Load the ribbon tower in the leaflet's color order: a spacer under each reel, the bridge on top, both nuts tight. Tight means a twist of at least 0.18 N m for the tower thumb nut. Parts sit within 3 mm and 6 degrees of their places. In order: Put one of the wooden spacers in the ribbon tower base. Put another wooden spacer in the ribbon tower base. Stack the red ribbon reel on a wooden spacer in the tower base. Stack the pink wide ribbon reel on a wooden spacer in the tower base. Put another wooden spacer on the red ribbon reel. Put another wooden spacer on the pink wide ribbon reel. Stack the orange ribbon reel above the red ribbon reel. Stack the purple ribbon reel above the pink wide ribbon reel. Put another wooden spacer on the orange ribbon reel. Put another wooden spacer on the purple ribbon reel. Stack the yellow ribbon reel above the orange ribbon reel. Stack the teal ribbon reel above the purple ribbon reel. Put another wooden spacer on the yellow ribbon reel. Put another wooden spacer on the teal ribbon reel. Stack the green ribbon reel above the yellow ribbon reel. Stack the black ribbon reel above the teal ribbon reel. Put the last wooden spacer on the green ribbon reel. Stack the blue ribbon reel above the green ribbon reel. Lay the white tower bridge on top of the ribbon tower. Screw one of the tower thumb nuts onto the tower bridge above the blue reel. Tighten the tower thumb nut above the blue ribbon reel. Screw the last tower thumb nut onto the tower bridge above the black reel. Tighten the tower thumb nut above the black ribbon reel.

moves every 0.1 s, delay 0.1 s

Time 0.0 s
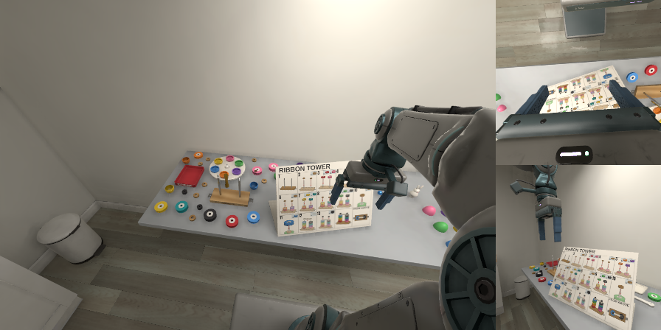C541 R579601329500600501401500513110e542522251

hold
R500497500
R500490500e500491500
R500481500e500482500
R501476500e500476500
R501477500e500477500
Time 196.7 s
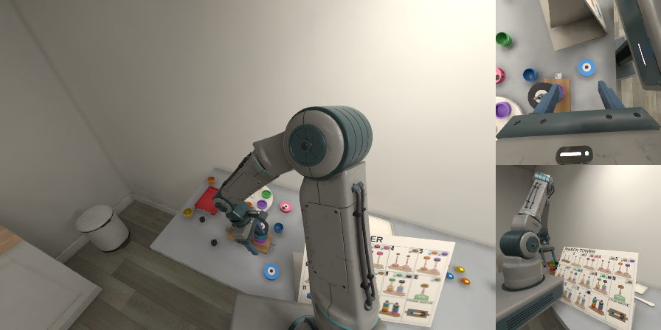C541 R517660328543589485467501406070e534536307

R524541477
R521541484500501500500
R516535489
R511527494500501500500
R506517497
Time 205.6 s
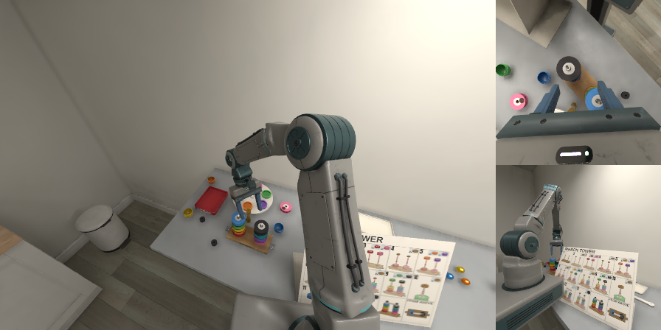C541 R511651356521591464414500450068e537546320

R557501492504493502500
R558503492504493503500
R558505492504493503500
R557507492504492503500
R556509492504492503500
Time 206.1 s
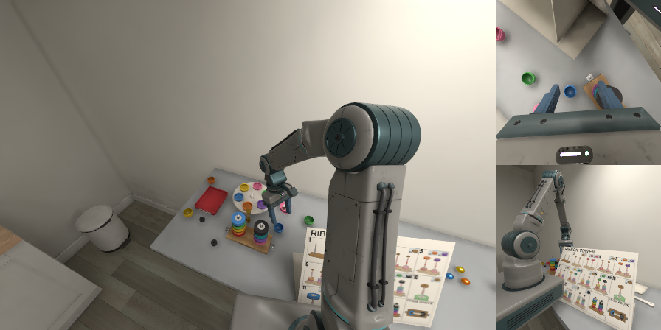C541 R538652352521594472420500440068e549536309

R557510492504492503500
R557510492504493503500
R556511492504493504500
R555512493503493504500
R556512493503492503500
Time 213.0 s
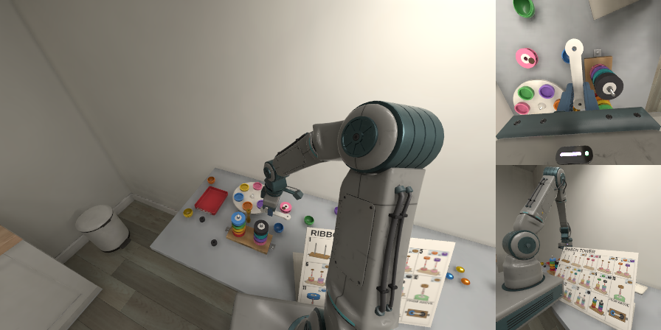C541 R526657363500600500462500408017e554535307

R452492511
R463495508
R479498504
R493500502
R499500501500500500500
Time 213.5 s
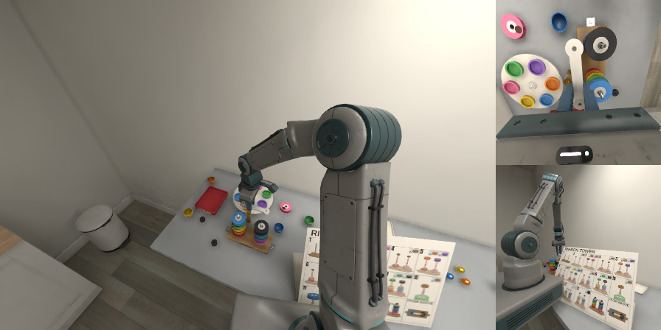C541 R508654366500600500462500408017e547538311

hold
hold
hold
R498500494
R495500487
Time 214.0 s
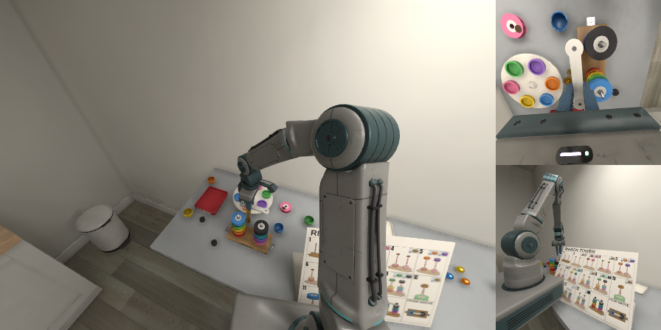C541 R507654367500600500462500408017e546538312

R492500479
R491500476
R492501479
R494500485500499500500
R497500492
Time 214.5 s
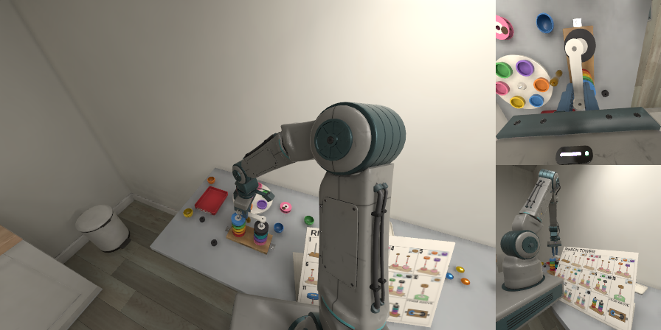C541 R503655357500600500462500408017e544535307

hold
hold
hold
R500500500
R500502500
R500503500
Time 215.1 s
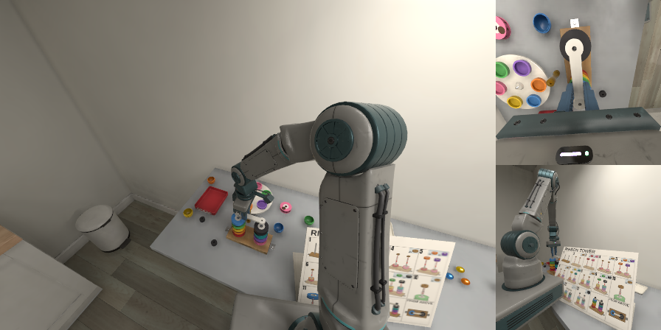C541 R503654356500600500462500407017e543535306

R500503500
R500502500
R500502500
R500503500
R500504500
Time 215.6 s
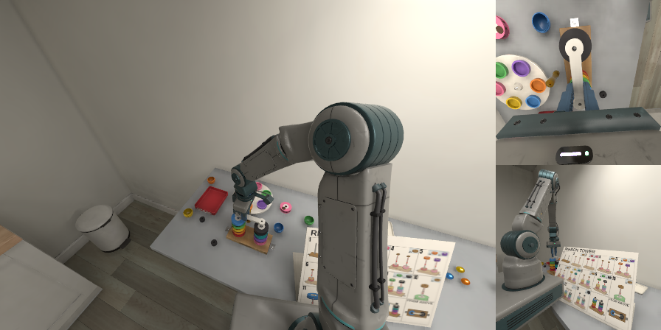C541 R503656356500600500462500407017e543535307

R500505500
R501506500
R501506500
R500505500
R500504500
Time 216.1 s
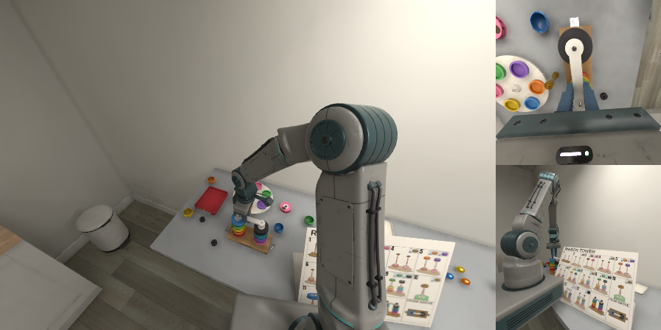C541 R503659356500600500462500407017e543537309

R500503500
R500502500
hold
hold
R500502500500500500523
hold
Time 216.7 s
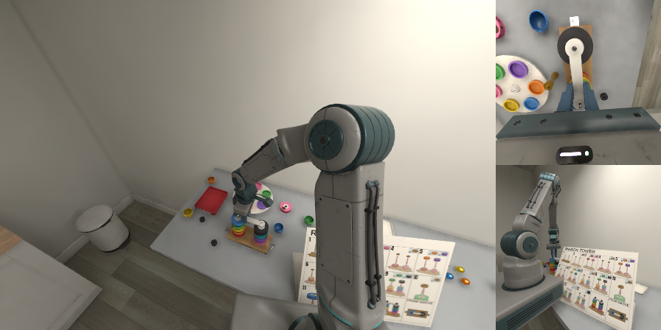C541 R503660356499600501463500407017e543537310

hold
hold
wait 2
R500495500
R500488500
R496483501500499500500
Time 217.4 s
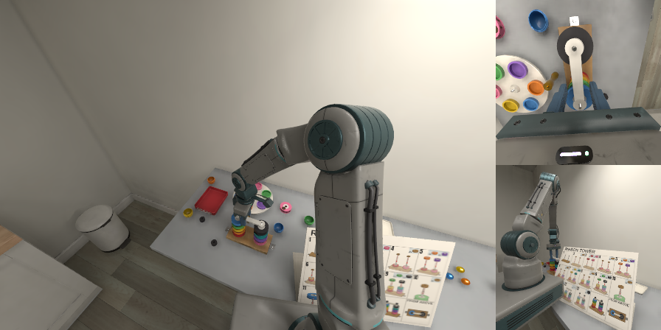C541 R503660356499600500463500407040e543537310

R491482503500497500500
R482488507500492500500
R471497511500486500500
R463508514499482500500
R460515516499480500500
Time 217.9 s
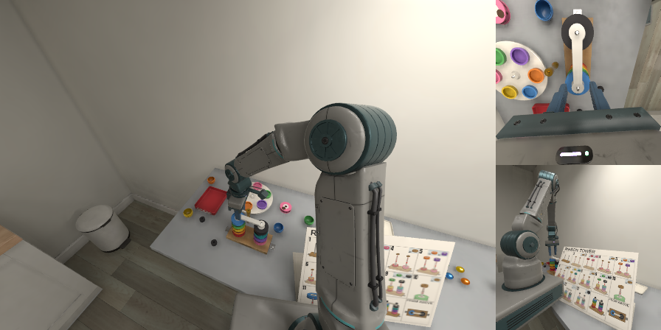C541 R496653358499600501473500404040e541537310

R460519516500480500500
R460522516501480500500
R460524516501480500500
R461527516500480500500
R461528516500480501500
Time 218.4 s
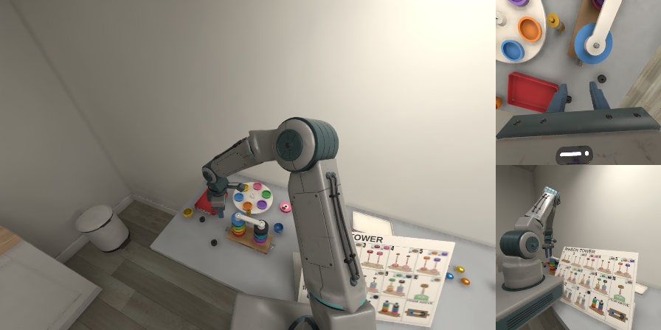C541 R476663366500600500507500400040e531550324

R460529515500480501500
R461529515501481501500
R464529514501482500500
R472525512501486500500
R480518508500491501500
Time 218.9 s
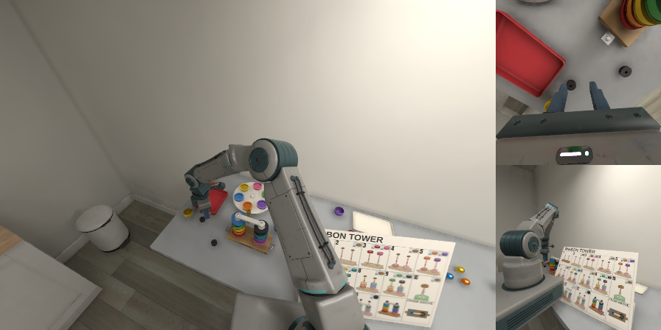C541 R456678374500600500540500408040e518570335

R489510505500496501500
hold
hold
hold
hold
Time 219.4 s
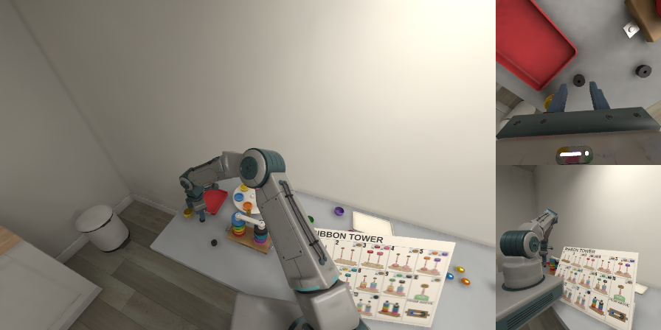C541 R450683376500600500548500412040e514577338

R500509499
R500517499
R500522498
R500520499
R500516499
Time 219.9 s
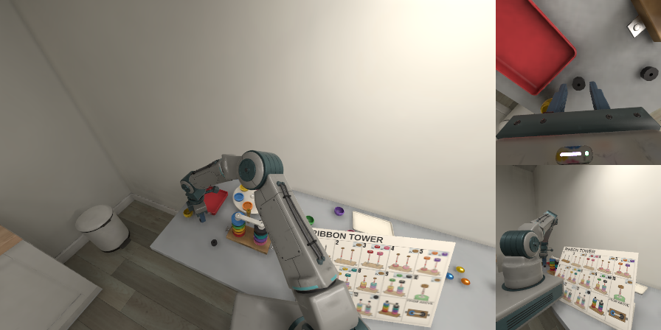C541 R450688376500600500548500412040e513580339

R500511500
hold
R501502500
hold
hold
R500500500
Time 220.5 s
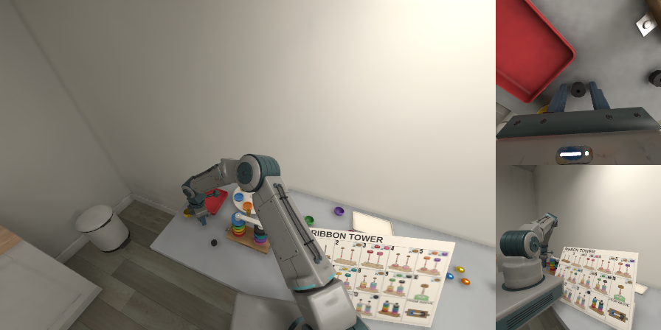C541 R450693376500600500548500412040e512583340

R500500500501500500460
hold
hold
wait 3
R500496499
R501491499
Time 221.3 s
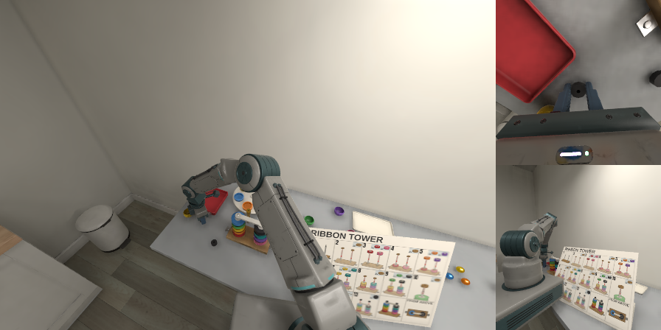C541 R450693376500600501548501412025e512582339

R507481496
R517472490500502500500e519472494
R526463484500504500500
R532459480499505500500
R535458479499506500500
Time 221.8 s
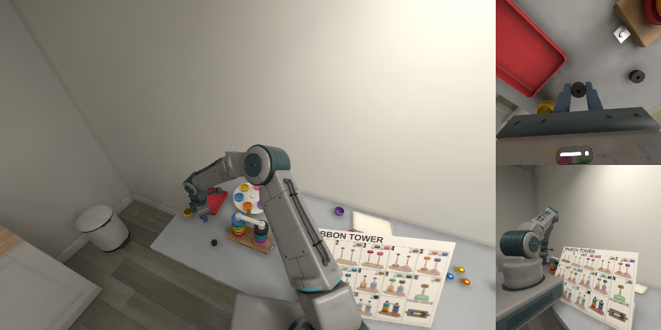C541 R456683372499600501545501411025e518572336

R537459479499506500500
R538460478499507499500
R538460478499507499500
R536464479500506499500
R533470481500505500500
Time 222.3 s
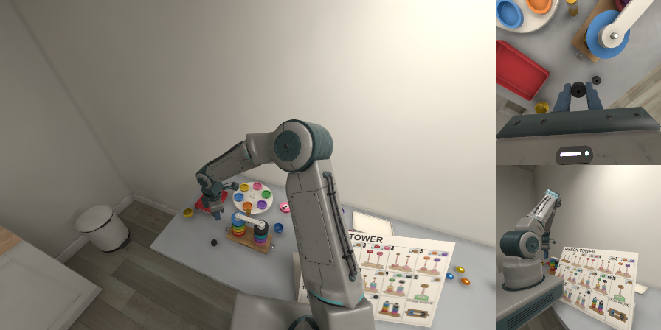C541 R474662362500600501535501406025e533550324

R525480486499504500500
R514491493
hold
hold
hold
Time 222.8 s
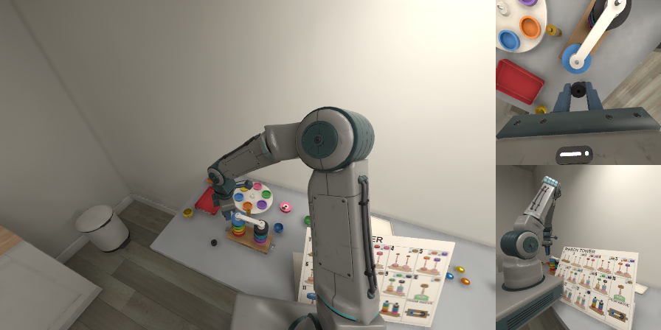C541 R485654356500600500530500405025e540541315

hold
R506500501
R513500503
R520501505
R522501506
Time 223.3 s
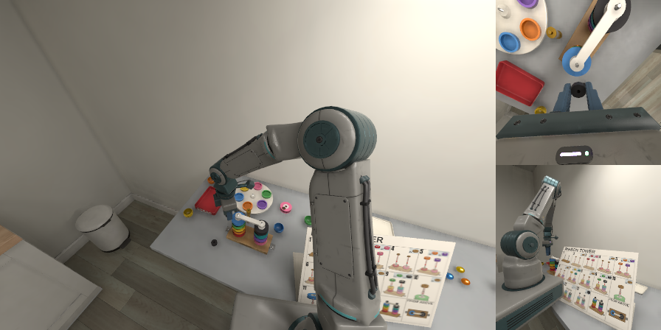C541 R487654356500600500530500405025e542540314

R520501506
R514501504
R507500502
R503500500
hold
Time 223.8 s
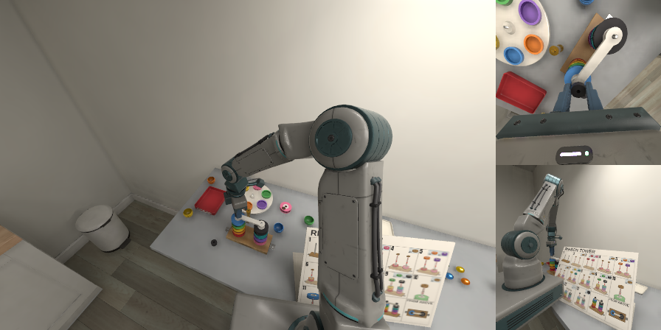C541 R495654359500600500530500405025e546540314

R500500500
hold
R500501500
R500502500
R500503500
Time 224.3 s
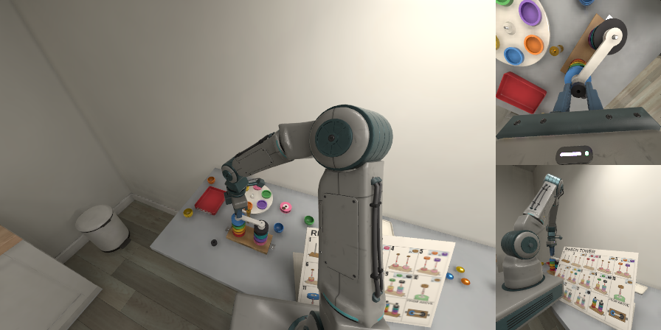C541 R495654359500600500530500405025e546539313

R500503501
R500503500
R500503500
R500503500
R500503500
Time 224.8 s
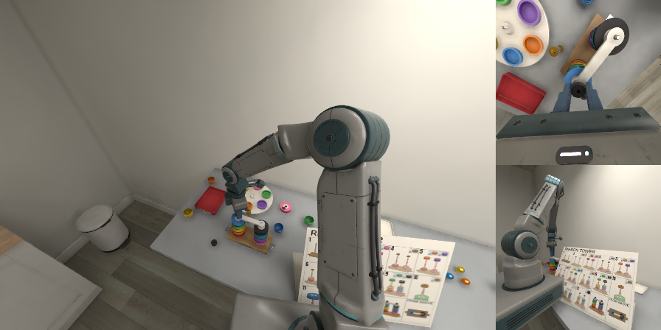C541 R495656359500600500530500405025e546540314

R500503500
R500504500
R500505500
R500506500
R500500500
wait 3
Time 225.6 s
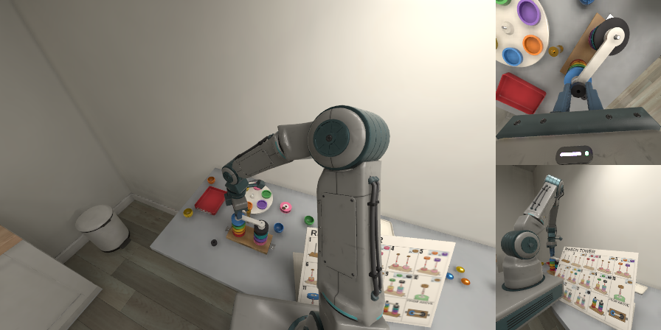C541 R495656359500600500530500405025e546540314

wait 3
R500500500500502500500
R500500500500511500500
R500500500500523499500
R500500500500538499500
R500500500500549499500
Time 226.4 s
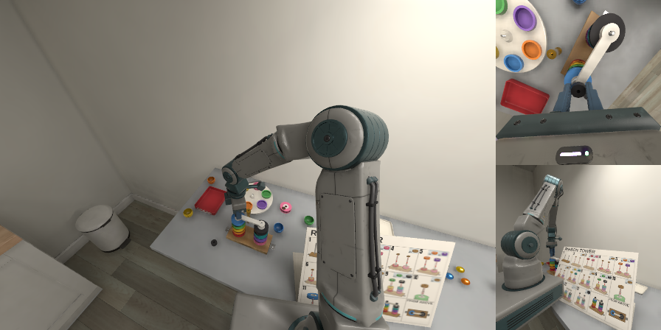C541 R495656359500600500515500401025e544540314

R500500500500554499500
R500500500500555499500
R500500500500556499500
R500500501500556500500
R500500501501556499500
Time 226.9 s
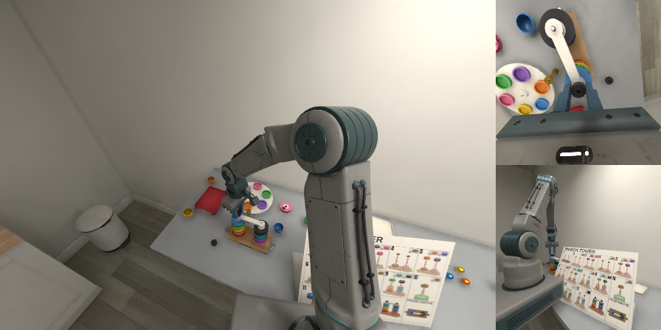C541 R495656359501600500431500428025e536537310

R500500501501555499500
R500500501501555499500
R500500501501556499500
R500500500501556499500
R501500500501556499500
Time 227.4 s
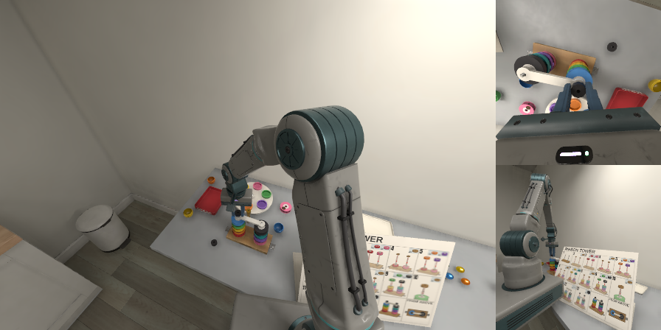C541 R495656359500600500401500516025e529536306

R501500500500556499500
R501500500500556499500
R501500500500555499500
R500500500500555499500
R500500500500556499500
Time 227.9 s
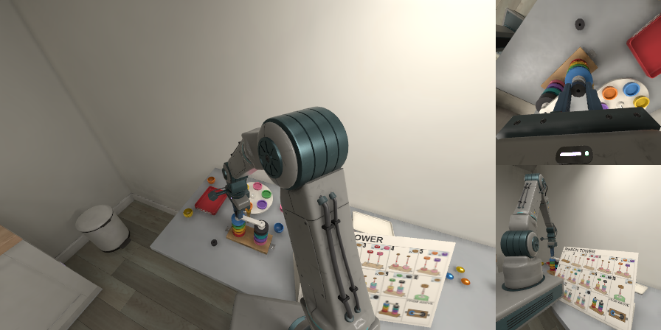C541 R495656359500600500458500591025e522536302

R500500500500556498500
R500500500500556498500
R500500500500554499500
R500500500500545500500
R500500501500533499500
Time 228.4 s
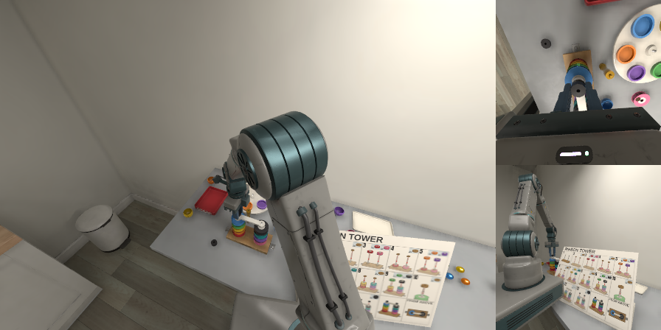C541 R495656359500600500551500586024e515537298

R500500501500518499500
hold
hold
hold
R500500501500500501514
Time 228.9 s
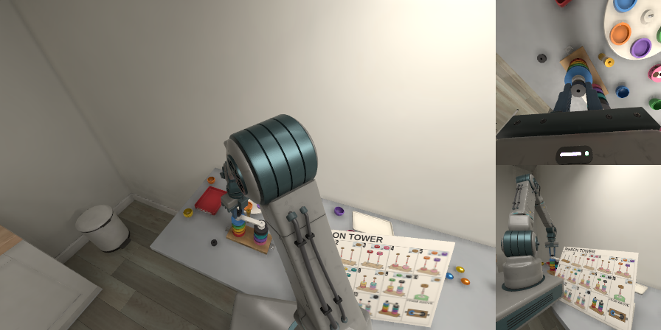C541 R495656359500600499575500566024e512537297

R500500501500500501510
hold
hold
R500500499
R500500499
R500500499500494500500
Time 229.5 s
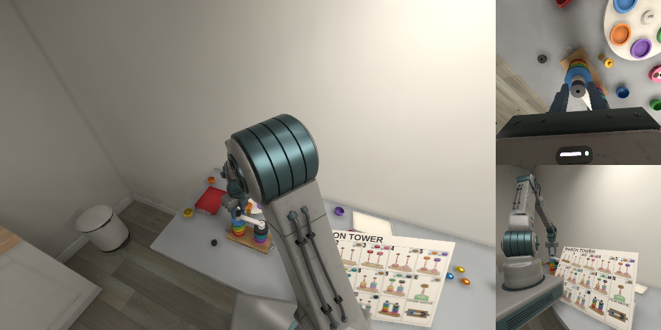C541 R495656359500600499575501566034e513537298

R500500499500483500500
R500500500500469500500
R500499500500456501500e515497507
R500499500500447501500
R501499500500444501500
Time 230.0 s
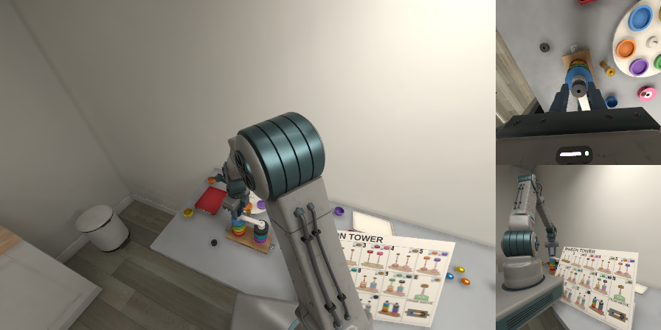C541 R495656359500600499545501589034e516537299

R500500500500444501500
R500500500500444501500
R500500500500444501500
R500500500500444500500
R500500500500444500500
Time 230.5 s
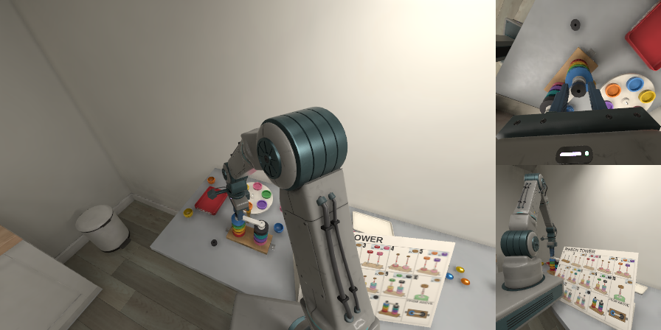C541 R495656359500600500459500591034e523536302

R500500500499444500500
R501500500499444501500
R500500500500444501500
R500500500500444501500
R500500500500444500500
